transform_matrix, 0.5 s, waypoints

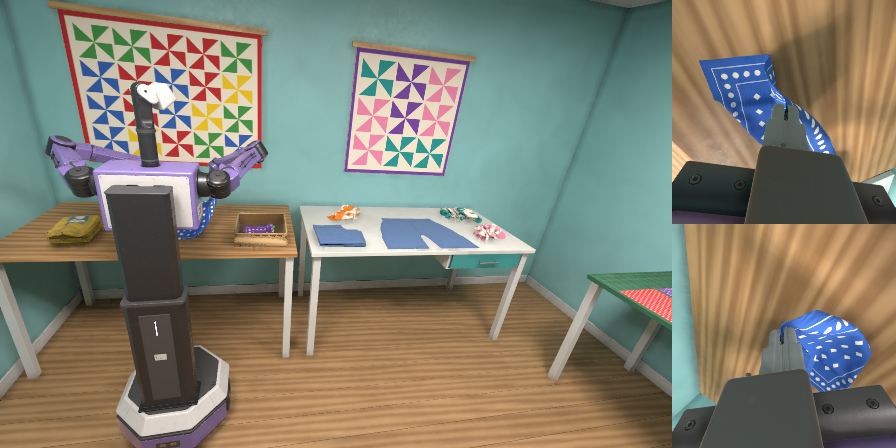R 606 -159 229, 42 18 -89, -77 -45 -45, 2. L 547 130 217, 24 -13 -96, 84 -46 28, 2. Base. Camera -1328 -384 881, 89 -25 -39, -23 -97 9
right matrix: 0.478 -0.772 0.419 0.606 -0.877 -0.446 0.178 -0.159 0.050 -0.452 -0.890 0.229; gripper: 0.002
left matrix: 0.477 0.845 0.241 0.547 0.879 -0.458 -0.134 0.130 -0.003 0.276 -0.961 0.217; gripper: 0.002
base: 0.000 0.000 0.000

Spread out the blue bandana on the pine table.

right matrix: 0.569 -0.740 0.359 0.624 -0.822 -0.518 0.235 -0.146 0.012 -0.429 -0.903 0.298; gripper: 0.000
left matrix: 0.600 0.752 0.273 0.590 0.800 -0.561 -0.212 0.156 -0.006 0.345 -0.938 0.293; gripper: 0.006
base: 0.000 0.000 0.001
